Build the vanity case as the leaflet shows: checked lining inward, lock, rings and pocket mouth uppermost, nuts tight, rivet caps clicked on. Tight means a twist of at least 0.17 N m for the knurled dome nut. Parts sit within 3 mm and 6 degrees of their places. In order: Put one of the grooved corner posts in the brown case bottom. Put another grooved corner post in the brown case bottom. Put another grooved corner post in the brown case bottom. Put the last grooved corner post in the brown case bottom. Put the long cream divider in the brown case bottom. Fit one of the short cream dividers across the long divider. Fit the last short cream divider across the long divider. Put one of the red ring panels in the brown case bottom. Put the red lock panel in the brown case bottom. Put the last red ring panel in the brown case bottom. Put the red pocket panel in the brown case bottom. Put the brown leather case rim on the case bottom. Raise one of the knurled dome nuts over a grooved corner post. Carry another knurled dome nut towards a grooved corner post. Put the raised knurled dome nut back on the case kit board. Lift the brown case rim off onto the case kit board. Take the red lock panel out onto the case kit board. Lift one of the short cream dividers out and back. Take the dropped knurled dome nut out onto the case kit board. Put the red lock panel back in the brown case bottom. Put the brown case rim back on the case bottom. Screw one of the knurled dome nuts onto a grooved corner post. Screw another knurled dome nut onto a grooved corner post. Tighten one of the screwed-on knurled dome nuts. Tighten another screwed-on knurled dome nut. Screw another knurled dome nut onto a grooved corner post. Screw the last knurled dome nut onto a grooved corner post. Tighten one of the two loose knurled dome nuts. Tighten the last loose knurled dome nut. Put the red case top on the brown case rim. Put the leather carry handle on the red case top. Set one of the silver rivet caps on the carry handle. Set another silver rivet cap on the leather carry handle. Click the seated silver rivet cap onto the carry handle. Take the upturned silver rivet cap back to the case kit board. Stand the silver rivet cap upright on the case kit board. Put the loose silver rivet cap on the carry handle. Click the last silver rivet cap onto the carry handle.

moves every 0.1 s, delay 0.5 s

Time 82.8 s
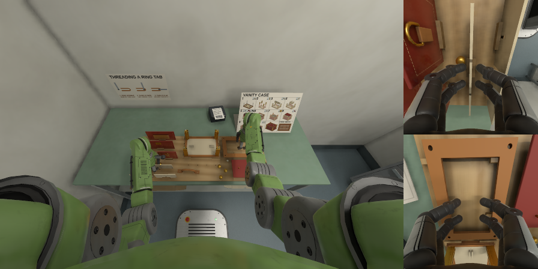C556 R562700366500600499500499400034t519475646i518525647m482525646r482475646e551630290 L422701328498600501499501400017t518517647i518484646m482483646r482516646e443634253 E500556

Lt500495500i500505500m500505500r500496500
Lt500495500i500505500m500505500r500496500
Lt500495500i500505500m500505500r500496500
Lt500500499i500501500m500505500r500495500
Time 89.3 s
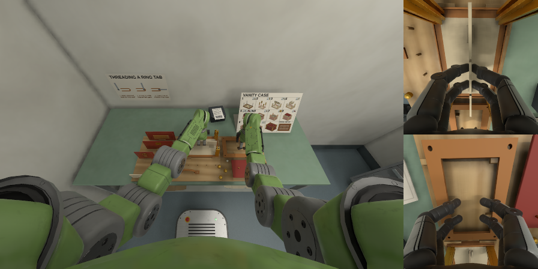C556 R562701365499600499500499400034t519475646i518525647m482525646r482475646e551631289 L495696367501600500502500600000t518506646i518492646m482493646r482507646e467613297 E500556

hold
hold
hold
hold
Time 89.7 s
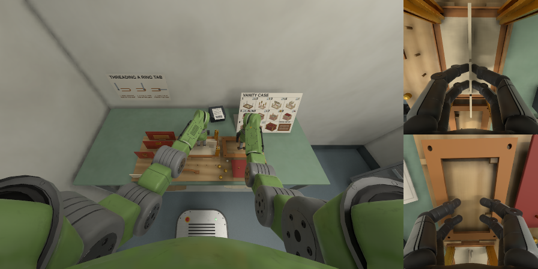C556 R562701365499600499500499400034t518475646i518525647m482525646r482475646e551630290 L495697367502600501502499600000t518506646i518492646m482494645r482507645e467613298 E500556

hold
L499500499
L499502499
L499503499
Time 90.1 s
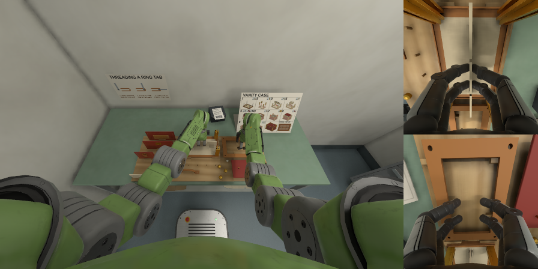C556 R562701365499600499500499400034t518475646i518525647m482525646r482475646e551630289 L495696367501600500502500600000t518506646i518493646m482494645r482507645e466613297 E500556

L499504499
hold
hold
L499500498
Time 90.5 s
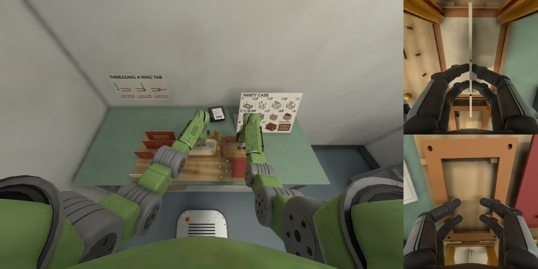C556 R562701365499600499500499400034t518475646i518525647m482525646r482475646e551630289 L495697367501600500502500600000t518506646i518493646m482494645r482507645e467613297 E500556

hold
L499500499500500500500
hold
hold
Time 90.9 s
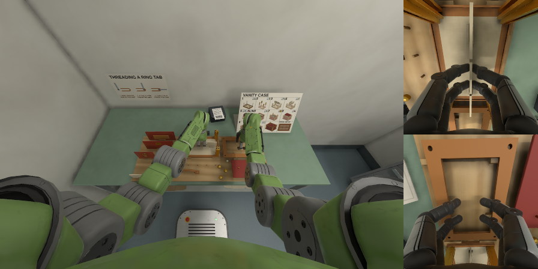C556 R562701365499600499500499400034t519475646i518525647m482525646r482475646e551630289 L495698367501600500503500600000t518506646i518493646m482494646r482507645e467613297 E500556

Lt500487494i500521489m500520490r500481490
Lt500501500i500501500m500501500r500499500
Li500499500m500499500r500501500
Lt500501500i500499500m500499500r500501500
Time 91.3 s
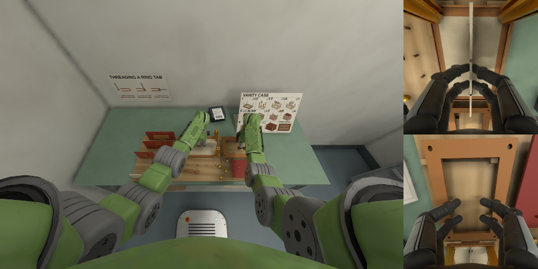C556 R562701365499600499500499400034t518475646i518525647m482525646r482475646e551630289 L495698367501600500503500600000t518506646i518493646m482494646r482507645e467613298 E500556

Lt500501499i500498499m500499499r500501499
Lt500502499i500498499m500498499r500502499
Lt500509500i500492500m500492500r500508500
Lm500490500
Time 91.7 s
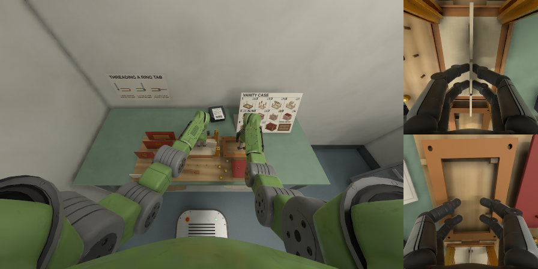C556 R562701365499600499500499400034t518475646i518525647m482525646r482475646e551631289 L495698367501600500503500600001t518508647i518491647m482492646r482509646e467613298 E500556

Li500495501m500493501r500505501
Lt500501500i500498500
hold
Lm500501500
L499498499m500501500
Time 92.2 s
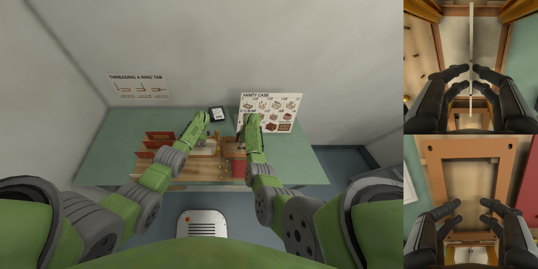C556 R562701365499600499500499400034t518475646i518525647m482525646r482475646e551630289 L495698367501600500503500600011t518514646i518487646m482488646r482513646e467613297 E500556

hold
L499491498
L499479498
L493468492
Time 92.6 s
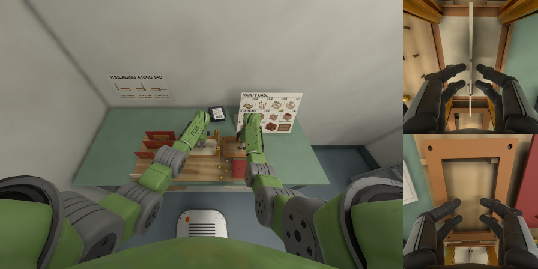C556 R562701365499600499500499400034t519475646i518525647m482525646r482475646e551631289 L495698367501600500503500600018t518517647i518483646m482482647r482517647e467613298 E500556

L480465481
L469467470
L462470462
L461474462
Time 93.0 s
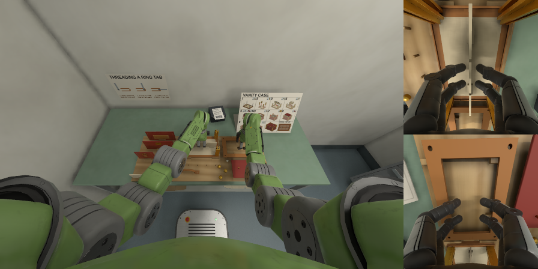C556 R562701365499600499500499400034t518475646i518525647m482525646r482475646e551630289 L495696366501600500503500600017t518517647i518483646m482483646r482517647e466613296 E500556

L464479466
L469488470498499501500
L471500472
L469511469
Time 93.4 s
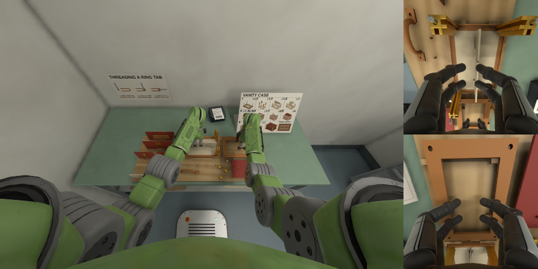C556 R562701365499600499500499400034t518475646i518525647m482525646r482475646e551630289 L486682358501600501502499600017t518517647i518483646m482483646r482517647e458614281 E500556

L463519463
L458523459499499500500
L456524457
L459523458
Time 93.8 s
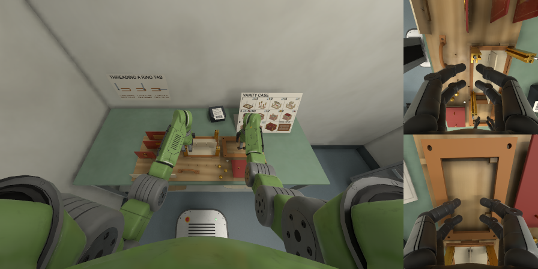C556 R562701366499600499500499400034t518475646i518525647m482525646r482475646e551630290 L472674345502600501502499600017t518517647i518483646m482483646r482517647e451615268 E500556

L463522461
L470520469500499501500
L480515480e502506484
Re500501500 L489509490e502508492
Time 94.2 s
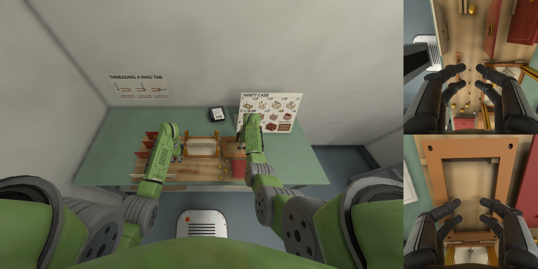C556 R562701365499600499500499400034t518475646i518525647m482525646r482475646e551630290 L456682329502600500501500600017t518517647i518483646m482483646r482517647e446618250 E500556

L495504495
hold
L500500499
hold
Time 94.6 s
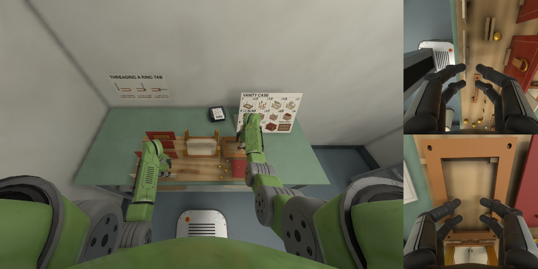C556 R562700366499600499500499400034t519475646i518525647m482525646r482475646e551631290 L442691315502600500500500600017t518517647i518483646m482483646r482517647e446620238 E500556

L500505499
L501514499
L501519499499501500500
L500517499
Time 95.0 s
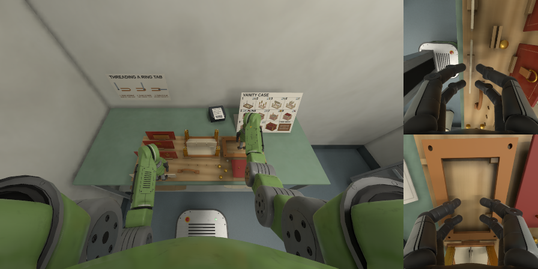C556 R562700366499600499500499400034t519475646i518525647m482525646r482475646e551630290 L440692313501600500500500600017t518517647i518483646m482483646r482517647e446621237 E500556

L499511500
L500505499
hold
hold
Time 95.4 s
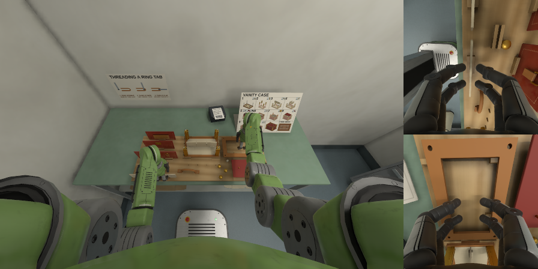C556 R562700366500600499500499400034t518475646i518525647m482525646r482475646e551630290 L440696313501600500500500600017t518517647i518483646m482483646r482517647e446622237 E500556

Lt500495500i500504500m500505500r500495500
hold
Lt500495500i500504500m500505500r500495500
Lt500495500i500505500m500505500r500495500
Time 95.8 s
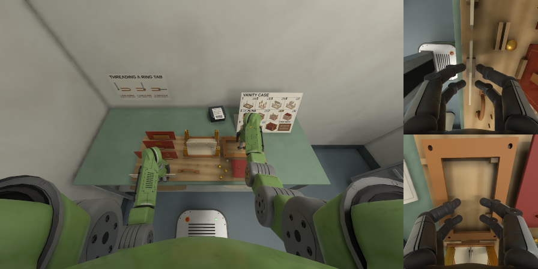C556 R562700366500600499500499400034t518475646i518525647m482525646r482475646e551630290 L440701313501600499501501600017t518517647i518483646m482483646r482517647e446623238 E500556

Lt500495500i500505500m500505500r500495500
Lt500495500i500505500m500505500r500495500
Lt500495500i500505500m500505500r500495500
Lt500495498i500507497m500507497r500493497
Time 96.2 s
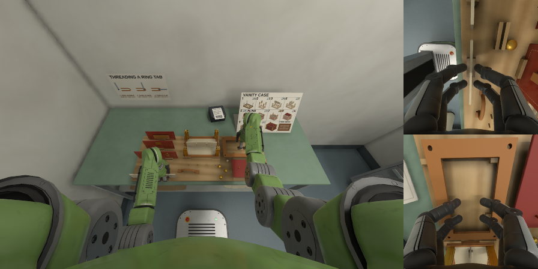C556 R562700366500600499500499400034t518475646i518525647m482525646r482475646e551630290 L440701313501600499501501600009t518512647i518486646m482487647r482512647e446623238 E500556

Lt500485492i500522488m500522488r500478488
Lt500477485i500534478m500534477r500466477
Lt500474483i500536475m500537474r500464474
hold
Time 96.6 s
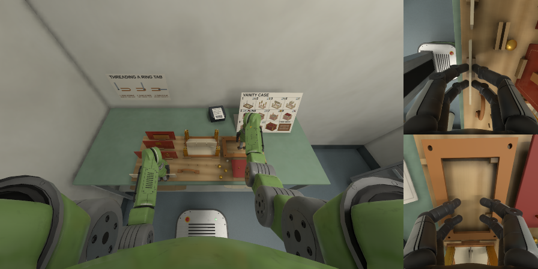C556 R562700366500600499500499400034t518475646i518525647m482525646r482475646e551630290 L440700313501600499501501600001t518507647i518490647m482491647r482509647e446623238 E500556

Lt500476484
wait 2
L501485500501499500500
L503469503501496500500
L513460515500487500500
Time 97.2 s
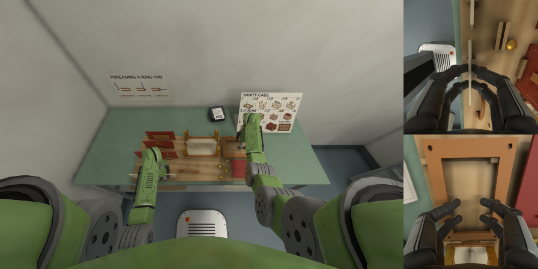C556 R562700366500600499500499400034t519475646i518525647m482525646r482475646e551630290 L440701313501600499501501600000t518505646i518492646m482493646r482506646e446623238 E500556

L524459527499477500500
L531459536499470500500
L533460539500467499500
L532462537500468499500
L529466533500471500500
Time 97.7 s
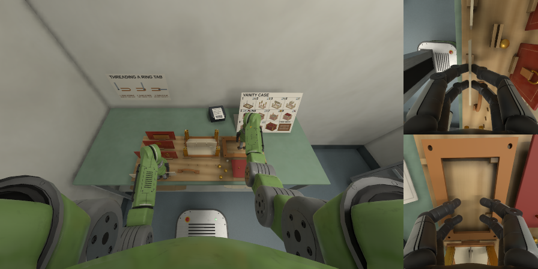C556 R562700366500600499500499400034t518475646i518525647m482525646r482475646e551630290 L442690316501600500492500600000t518505645i518492646m482493646r482506646e446621239 E500556

L524474526500477500500
L520481521500481499500
L519489520500482499500
L519495522501481500500
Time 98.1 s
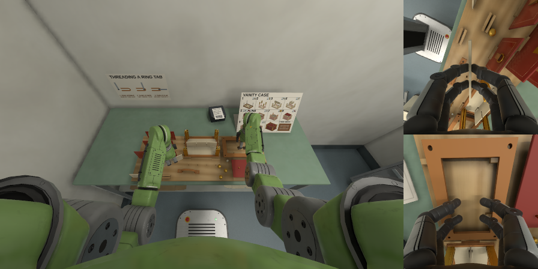C556 R562700366500600499500499400034t518475646i518525647m482525646r482475646e551630290 L456673332501600500449500586000t518505645i518492646m482493646r482506646e447619255 E500556

L521501525501479500500
L523506527501477500500
L524511527501476499500e512499529
Re500498502 L525516527501476499500e513500529
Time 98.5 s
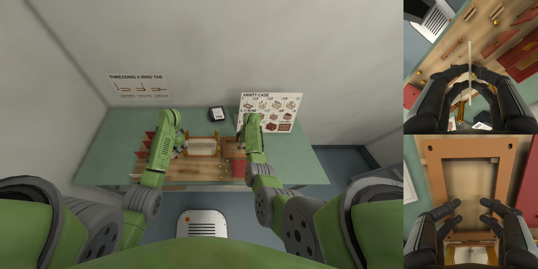C556 R562700365500600499500499400034t519475646i518525647m482525646r482475646e551630290 L465665342501600500425501566000t518505645i518492646m482493646r482506646e450616267 E500556

L527522530501473500500
L527527531501473500500
L519526522501481499500
L508520510502491499500
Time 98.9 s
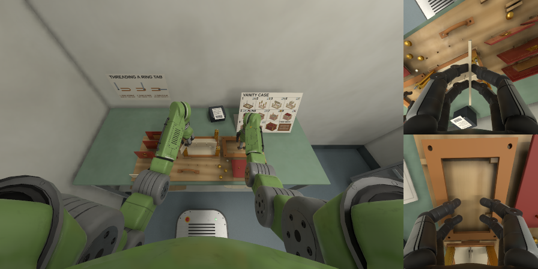C556 R562700365500600499500499400034t518475646i518525647m482525646r482475646e551630289 L475668354500600501407500537000t518505645i518492646m482493646r482506646e455616279 E500556

L501512501502497499500
hold
hold
hold
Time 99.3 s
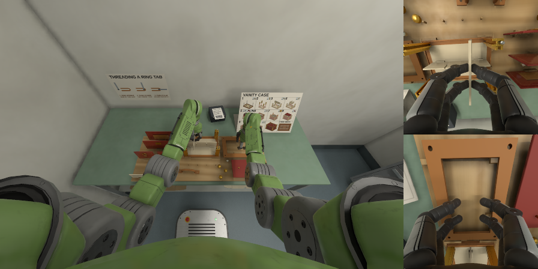C556 R562700365500600499500499400034t518475646i518525647m482525646r482475646e551630289 L486678366499600500400499503000t518505645i518492646m482493646r482506646e461616292 E500556

hold
hold
L499500500
hold
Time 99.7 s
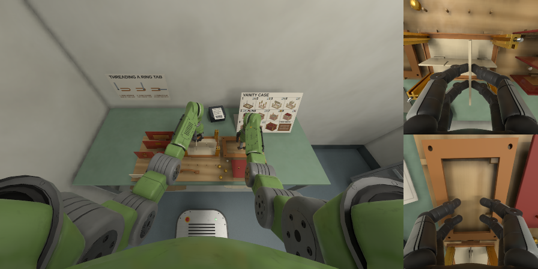C556 R562700365500600499500499400034t518475646i518525647m482525646r482475646e551630289 L486681366500600501400500500000t518505645i518492646m482493646r482506646e462618292 E500556

L499499499
hold
Lt500477485i500536475m500536474r500466476
hold
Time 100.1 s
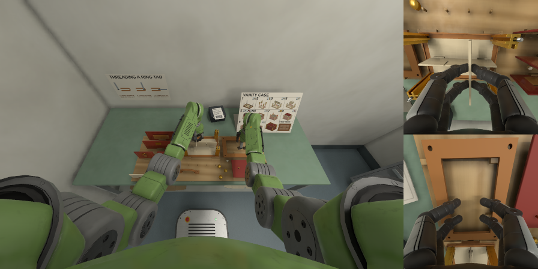C556 R562700365499600499500499400034t519475646i518525647m482525646r482475646e551630289 L486681366500600501400500501000t518505645i518492646m482493646r482506646e461618292 E500556

hold
L499499499500501499500
L498499499500502499500
hold
L499501499
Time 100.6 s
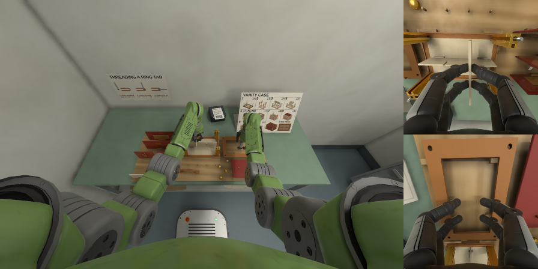C556 R562700365499600499500499400034t519475646i518525647m482525646r482475646e551630289 L486681367500600502400500501000t518505645i518492646m482493646r482506646e461618292 E500556

L500503499
L500504499
L499504499
L499504499
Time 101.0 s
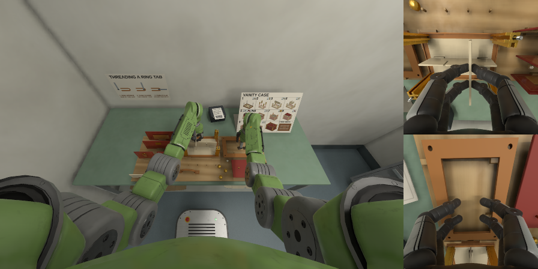C556 R562700365499600499500499400034t518475646i518525647m482525646r482475646e551630289 L486681367501600501400501502000t518505645i518492646m482493646r482506646e461618292 E500556

L499504499
L499505499
L499505499
L500504499
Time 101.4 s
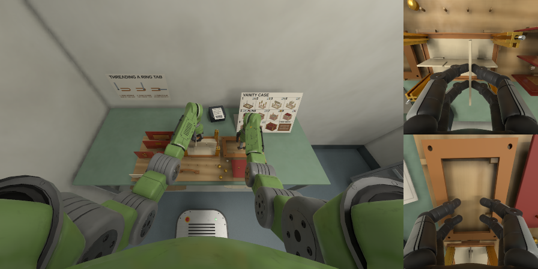C556 R562700365499600499500499400034t518475646i518525647m482525646r482475646e551630289 L486683367501600501400501502000t518505645i518492646m482493646r482506646e461618292 E500556

L500504499
L499504498
L499505498
L499505499
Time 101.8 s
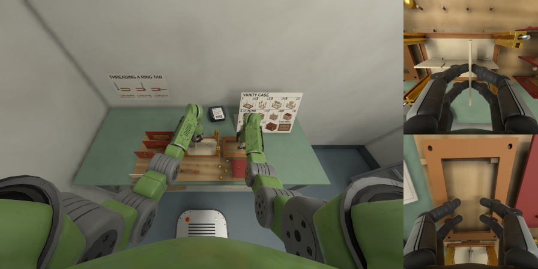C556 R562700365499600499500499400034t519475646i518525647m482525646r482475646e551630289 L486686367501600501400501502000t518505645i518492646m482493646r482506646e461619292 E500556

L499504499
L499504499
L500505499
L500505499
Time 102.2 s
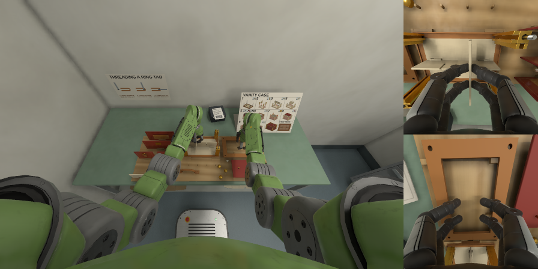C556 R562700365499600499500499400034t519475646i518525647m482525646r482475646e551630289 L486687367501600501400501502000t518505645i518492646m482493646r482506646e461619292 E500556

L499504498
L499502499
L499501499
hold
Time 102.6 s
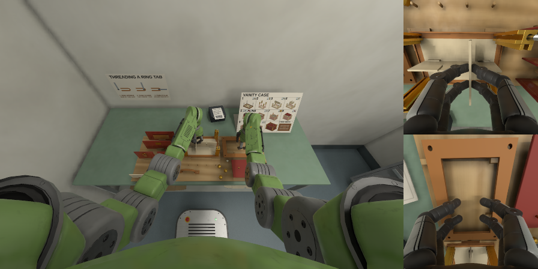C556 R562700365499600499500499400034t519475646i518525647m482525646r482475646e551630289 L486690367501600501400501502000t518505645i518492646m482493646r482506646e461620293 E500556

hold
hold
hold
hold
